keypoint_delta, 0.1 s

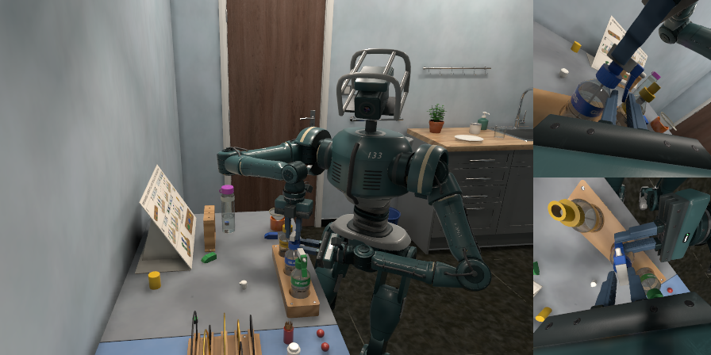R 87 575 1095, 0 100 -1, 92 -1 -39, 21. L 114 630 1131, -92 2 40, 35 -44 83, 16. Base. Camera 753, 0 33 94, 100 -1 0

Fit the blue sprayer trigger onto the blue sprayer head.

R500500500490501504510501496 L527500487501500503499504495 B500500500
